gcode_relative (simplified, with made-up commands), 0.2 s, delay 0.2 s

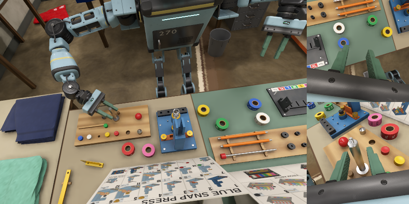R 491 -372 85, 46 78 -43, 86 -51 0, 36. L 448 280 274, 46 -25 -85, -47 -88 1, 36. Base. Camera 876 -165 734, -54 -2 -84, 11 99 -9

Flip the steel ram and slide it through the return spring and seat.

T1 G91 G1 X0.0 Y0.0 Z0.0 A0.0 B0.0 C0.0 S7.7
